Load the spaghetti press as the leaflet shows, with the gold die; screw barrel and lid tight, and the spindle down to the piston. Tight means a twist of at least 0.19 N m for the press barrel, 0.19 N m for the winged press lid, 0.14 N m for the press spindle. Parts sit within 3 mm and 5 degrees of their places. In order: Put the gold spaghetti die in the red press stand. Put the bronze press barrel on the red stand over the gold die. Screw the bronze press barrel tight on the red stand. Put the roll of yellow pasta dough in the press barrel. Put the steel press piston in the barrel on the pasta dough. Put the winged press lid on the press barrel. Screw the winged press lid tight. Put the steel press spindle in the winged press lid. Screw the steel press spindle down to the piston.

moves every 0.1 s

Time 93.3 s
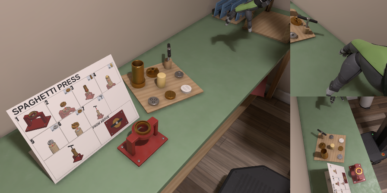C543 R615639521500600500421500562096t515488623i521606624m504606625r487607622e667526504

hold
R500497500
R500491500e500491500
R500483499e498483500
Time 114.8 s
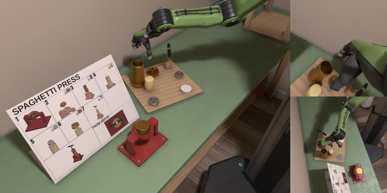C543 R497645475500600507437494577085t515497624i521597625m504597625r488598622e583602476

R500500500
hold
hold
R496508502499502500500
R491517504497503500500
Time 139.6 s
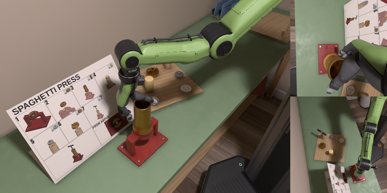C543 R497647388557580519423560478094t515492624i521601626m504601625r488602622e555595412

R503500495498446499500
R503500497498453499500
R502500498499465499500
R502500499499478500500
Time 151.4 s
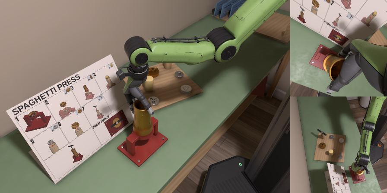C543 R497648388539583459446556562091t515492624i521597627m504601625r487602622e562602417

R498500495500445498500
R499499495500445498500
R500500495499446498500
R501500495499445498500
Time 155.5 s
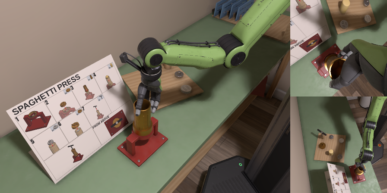C543 R497648388470581450539558571073t513504624i520594627m502590625r487592622e570608417

R503502496496546500500
R502502496497537500500
R501503496497526500500
R501503497498514501500
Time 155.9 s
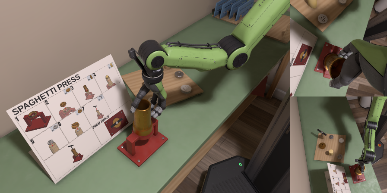C543 R497647388451581468568559543073t515506625i520595627m502592625r487592622e570607414

hold
hold
Rt502513500i500497501m501494500
Rt500504500i500499500m500498500
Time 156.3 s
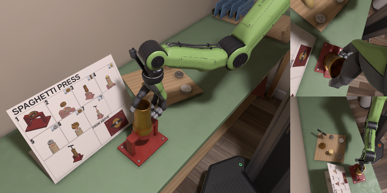C543 R497647388450581468569559542073t516506625i520596627m503592625r487592622e571607414

Rt499499500i500501500m500501500r500501500
R500503500499498502500t499498500i500502499m500502500r500503500
R499502500500488502500t500498500i500504499m500504500r500504500
R498501501500476502500t500497500i500504499m500505500r500505500
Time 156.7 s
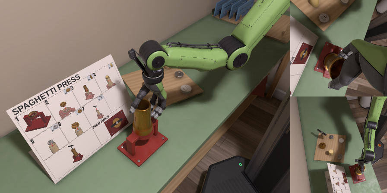C543 R497648388454580462563560550079t515502625i519597627m502594625r487596622e571608414

R497500502501463502500t500491500i501507498m501508500r500506500
R497500502502453501500t500489499i501508497
R496500502503448500500t500494499i501506498r500503500
R495500501503447499500t500499500i501504499
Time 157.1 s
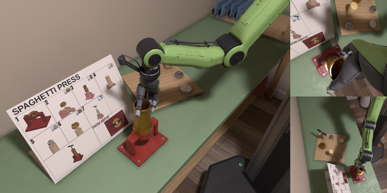C543 R497648388488582443514558580095t515492624i520602625m503601625r487601622e569607417

R495499500503446499500i501501499
R496499500502446499500i500498500
R496499499502446498500
R497500497501445498500m501500501
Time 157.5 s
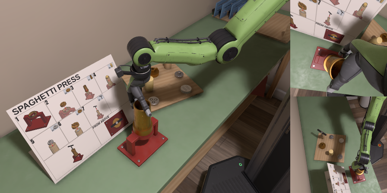C543 R497648388534583455452556568094t515493624i521601625m503602625r487601622e564603418

R497500497500445498500
R498500496500445497500
R499500495500446497500
R500500495499445498500
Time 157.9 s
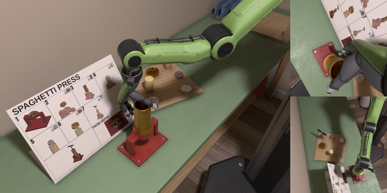C543 R497648388559580496420559511094t515493624i521601625m504602626r487601622e558598414

R501500495499445498500
R501500495498445498500
R502500495498446499500
R503500496498449499500
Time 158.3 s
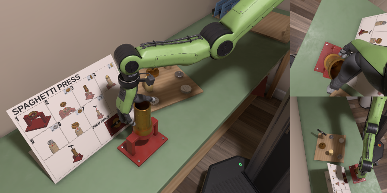C543 R497648388546580539439560449094t515493624i521601625m504602626r487601622e555594410

R503500498498459500500
R502500498499472500500
R501500499500485500500
R500499500500495500500
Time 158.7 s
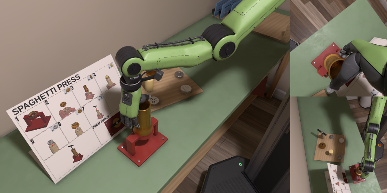C543 R497648387529580552462559429094t515493624i521601625m504602626r487601622e556594408

hold
hold
Rt500504500i500494500m500496500r500497499
hold
Rt500504500i500495500m500496500r500496500
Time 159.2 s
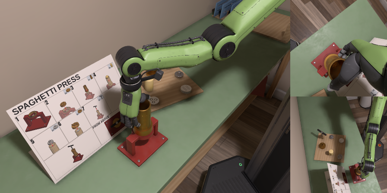C543 R497648388529580552462560429086t515496625i521596625m504599626r487599621e556594408

Rt500503500i500495500m500496500r500494500
Rt500504500i500494500m500496500
Ri500499500m500496500r500495500
R501500500t500499500m500496500r500495500
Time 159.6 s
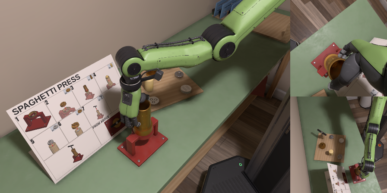C543 R497648387529580552461560429079t515499625i521593625m504593626r487592622e556594408

R501500500500502500500t500498500m500496500r500495500
R500500501501510500500m500495500r500495500
R498500502501521500500t500501500i500498500m500500499r500498500
R497500503501532500500t500508501i500495501m500499500
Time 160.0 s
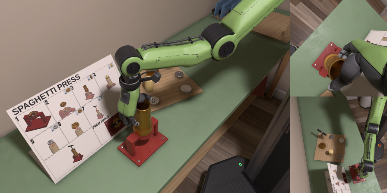C543 R497648387540580545447560440079t515498625i521593625m504592625r487587622e556594409

R498500503501539500500
R499500503501534501500t501507501i500495501m500497500
R499501503501524501500t502507501i500494501
R499501502501513500500t502508501i499493500m500496500
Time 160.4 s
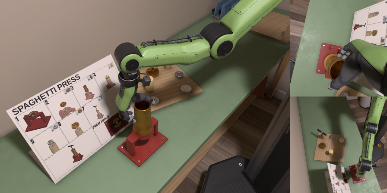C543 R497648388554580526427560468076t514500625i521592626m504591625r487587621e555595411

Rt502510501i499493500
Rt502511501i499493500
Rt502513501i499492501m500496500r500499500
Rt502514501i499491501
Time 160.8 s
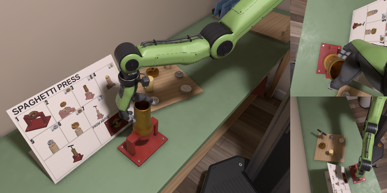C543 R497648388555580524425560471075t515501625i521592626m504591625r487587621e555595411

Rt501515500i499490500
R500501500t501516500i499489500m500495499
R500501501t501517500
R500501501500502499500t501518500i499488500
R500501501501507499500t501519500m501494500
R500501502501512500500t501520500i499487500
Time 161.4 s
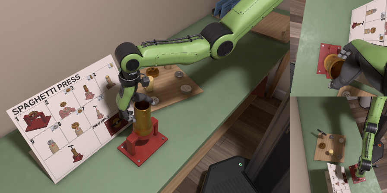C543 R497648388556580521424560474074t515502625i521591625m504591625r487586621e556595411

R499501502501514500500
R499501501501513499500t502522500i499485500m501492500
R500501501501508499500
R500501501t502524500i499484500
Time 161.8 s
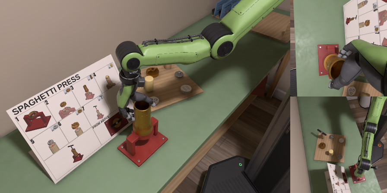C543 R497648388558581512420559487073t515503625i521591625m504591625r487586621e556596412

Rt502525499i499483500m501491499
Rt501527499i499482500
R500501500500501499500
R500501501500505499500t501529498i499481499m501490499
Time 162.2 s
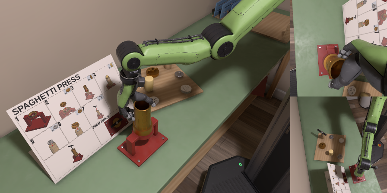C543 R497648388558581511420559489073t515503625i521591625m504591625r487586621e556596413

R499501501501510499500
R499501502501515499500
R500501502501519500500
R500501502501521500500
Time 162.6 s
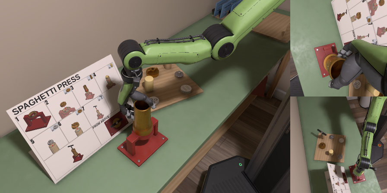C543 R497648388558582498419558508072t515504625i521591625m504591625r487586621e557597414

R500501502501521499500
R499501502501517499500
R499501501500511499500
R500501501500506499500
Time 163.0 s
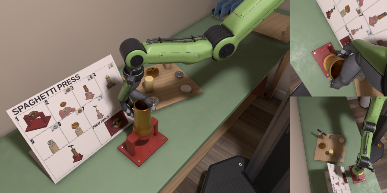C543 R497648388555582486422557525071t515504625i522590625m504590625r487586621e559599415

hold
hold
R499501500500504499500t502528498m500490499
R499501501500508499500
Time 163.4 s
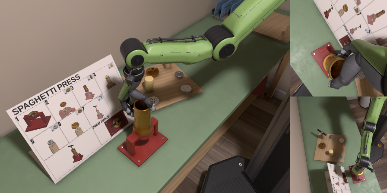C543 R497648388554582483423557529071t516504625i522590625m504590625r487586621e559599415

R500501501500513499500
R500501501500516499500t500529498
R500501501500518500500
R500501501500519500500
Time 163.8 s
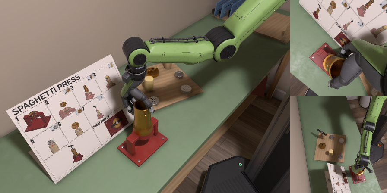C543 R497648388548583471431556546070t517504625i522589625m504589625r487586622e561601417

R500502501500518500500
R500502501500517499500
R500502500500513499500
R500502500500509499500
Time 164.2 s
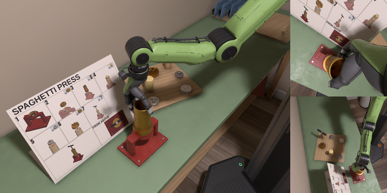C543 R497648388540583461442556560070t516504625i522589625m504588625r487586621e562602417

R500502500500505499500
hold
R499502499
hold
R499502499500502499500
R499502499500505499500
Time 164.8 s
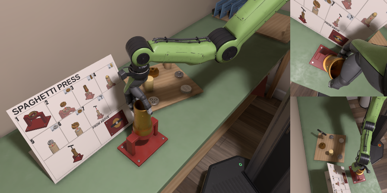C543 R497648388539583460444556561070t516504625i522589625m504588625r487586621e562603418

R500502500500508499500
R500502500499513499500
R501502500499517499500
R501502500499519500500
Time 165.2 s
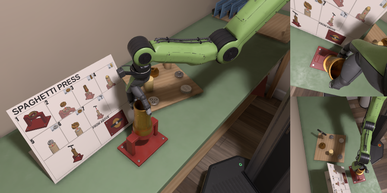C543 R497648388530583454455555570070t513504625i522588625m505588625r487586621e564604418

R501502500499520499500
R501502500499520499500t505530499i497485500m501493500
R501502499499518499500t507531499
R500502498499515499500t510531499
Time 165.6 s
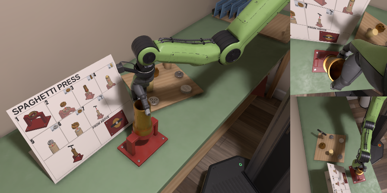C543 R497648389515583447474555579069t509502624i521586626m506586625r487586621e566605419

R500502497499511498500
R500502496499506498500t513533498i497488499m499497499
R499502496
Rt515533498
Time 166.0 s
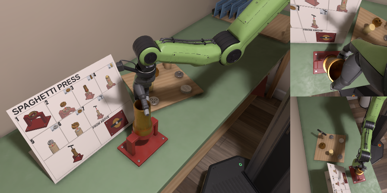C543 R498648389511583446480555581069t510501624i521585626m505585625r487586622e567606419

hold
R499502496499503498500
R499502496499506499500
R499502496499510499500t514533498
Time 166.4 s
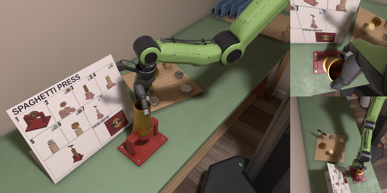C543 R498648389510583445481555581069t512501624i520585625m505585625r487586622e567606419

R499502496498514499500
R499502496498517499500
R499502496498515498500t505533498i500487500m499497500
R499503496499511498500
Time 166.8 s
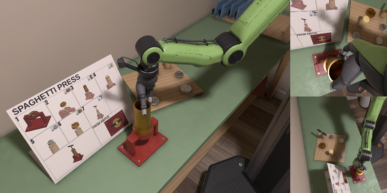C543 R498648389498583444497556583069t509501624i520585626m505585625r487586622e568607419

R499503496499507498500
Rt512532499m500496500
Rt514533499
hold
Rt512525501i499491500m500497500
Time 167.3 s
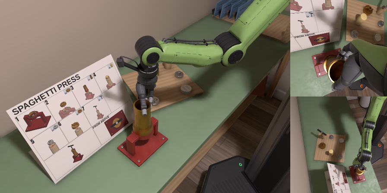C543 R497648389496583444501556583069t506501624i521584626m504585625r487586622e568607419

Rt504508501i499497500m500499500
Rt500499500i500501500m500501500r500501500
Rt500499500i500503500m500503500r500503500
R500501494t501499501i500505500m500504500r500504500
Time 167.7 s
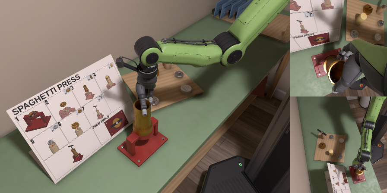C543 R497648390496582443503557582076t503496623i521586626m504587625r487588622e568607419

Rt502499501i500505500m500505500r500505500
R501500494t507493500i500512500m500516500r500514500
Rt510491499i500511500m500515500r500512500
Rt508494499i500508499m500511500r500509500
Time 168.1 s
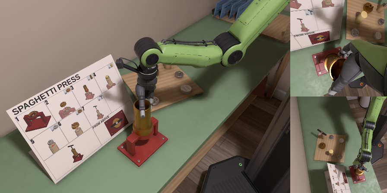C543 R497648388496582443503557582096t512488623i521599626m504602625r487602622e568607418

Rt504499500i500506498r500504500
Rt501502501r500503500
hold
R500500500t501501500
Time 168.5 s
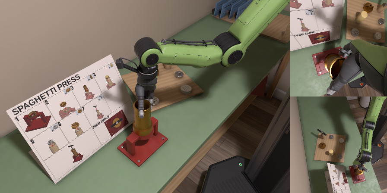C543 R497648388496582443503557582096t514489623i522604624m504604625r487605622e568607418

hold
R500500501500499500500t501500500
R499498501500492500500
R498497502501484500500
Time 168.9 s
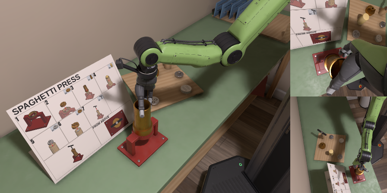C543 R497648388501582443496557582096t515489623i522604624m504604625r487605622e568606418

R497495502501475500500
R496494501501468500500
R495493500501464500500
R495493500501463500500
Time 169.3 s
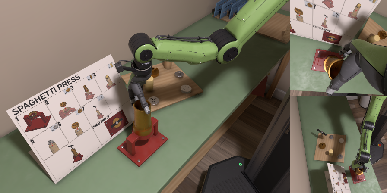C543 R497646389524583450463555575096t515489623i522604624m504604625r487605622e564604418

R495492499501463501500
R495492498501463502500
R495491497501463504500
R495490496501463505500
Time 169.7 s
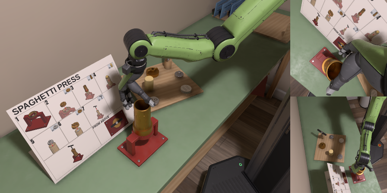C543 R495642389544585471427553544096t515489623i522604624m504604625r487605622e561601418

R496488495501464507500
R497487494501464509500
R501486493501465512500
R503483493501467516500
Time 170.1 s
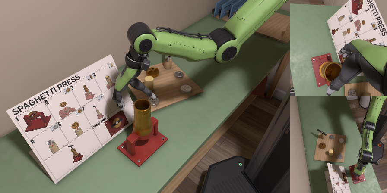C543 R494636387538593499408538494096t515489623i522604624m504604625r487605622e562602416

R508481496500472522500
R512480498499478525500
R513484500498486522500
R511490501497494517500
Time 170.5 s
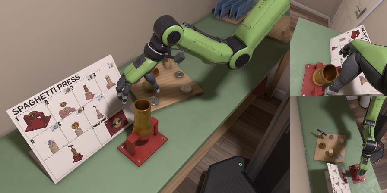C543 R497628387504600504406505466096t515489623i522604624m504604625r487605622e575611419

R506496500497498509500
hold
hold
R500500500
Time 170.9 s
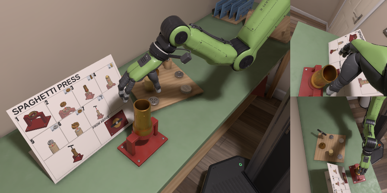C543 R497628387499600503406500466096t515489623i521604624m504604625r487605622e580613421

hold
Rm500501500r500498500
Ri501501500r500480500
Rt500499500i502502500m501502500r501449486
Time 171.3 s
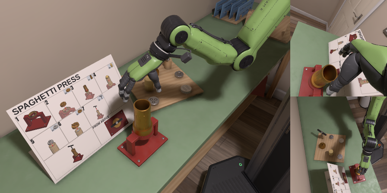C543 R498628387499600503406500466096t515489623i522604624m504604625r487599622e580613421

Rm502502500r502442460
R500500500500500500500t500499500r503459448
Rr502485460
Rr501498482
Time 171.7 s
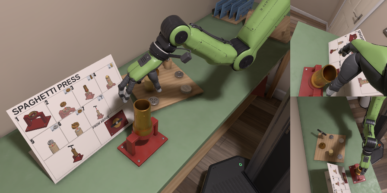C543 R497628387499600503406500466096t515488623i523606624m506606625r490540569e580613421

hold
R500501501500501500500t500505501i500496501m500495500r500500498
R501505509500504500500t500513501i500488501m500488500r500500499
R502510520500508500500t500513501i500488501m500487500
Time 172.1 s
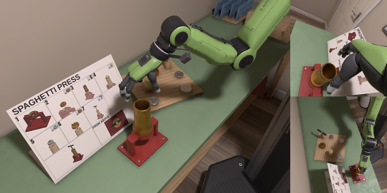C543 R498629390499600502405500469087t515495624i523597626m506598625r490540566e580614422

R503515534500513500500t500511501i500488500m500488500
R503519545500517500500t500506500i500496500m500495500
R505522551500519500500i500496500m500496500
R506522553500519500500t500501498
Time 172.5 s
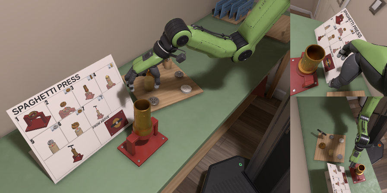C543 R500638409500600502400500494070t515504625i523589626m506590625r490540566e585616437

R507522554501519501500t500501500i500494500m500494500r500500499
R507522555501518501500t500501500i500499500m500499500r500501500
R508521555501518501500r500501500
R509520556501517501500r500500501
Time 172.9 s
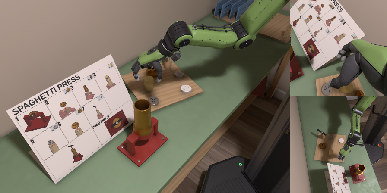C543 R503647433499600503402499522067t515505625i523587626m506588625r490541566e592615457

R510520556501517502500
R511519555501516502500
R511517552501515502500
R510515547501514501500
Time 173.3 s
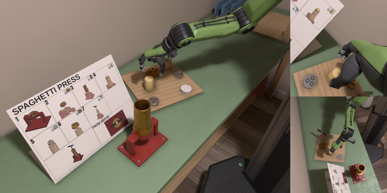C543 R507655453498600504409496541067t515505624i523588626m506588625r490540567e598608474

R507510536501510501500
R505506524501506501500
R503503512501503500500
hold
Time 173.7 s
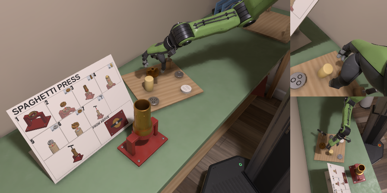C543 R510658465497600505414495551067t515505624i523588626m506588625r490540567e601604481

hold
hold
hold
R496505503499502500500
R492513505498504500500
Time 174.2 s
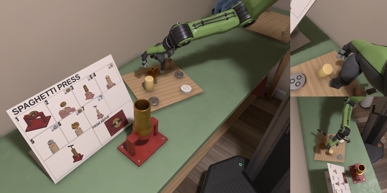C543 R509659465497600505415495552067t515505624i523588626m506588625r490540567e600605480

R489522505497505499500
R487528506497506498500
R490527504497502498500
R495523502499498499500
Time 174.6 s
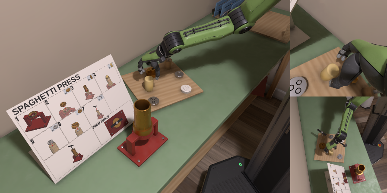C543 R505670467500600501418500558067t515505624i523588626m506588625r490540567e596608474

R499516502500497500500
R501510501500497501500
R501508500
R500507500500498500500
